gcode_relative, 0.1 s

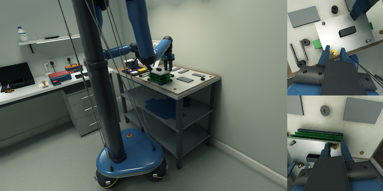R 444 -51 892, 0 0 -100, 30 -96 0, 33. L 348 67 897, 46 -25 -85, -48 -88 0, 33. Base. Camera -429 -992 1296, 49 76 -44, 81 -58 -10

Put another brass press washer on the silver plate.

T1 G91 G1 X4.8 Y-3.6 Z11.8
T2 G91 G1 X0.0 Y0.0 Z0.0 A0.0 B0.0 C0.0 S33.4
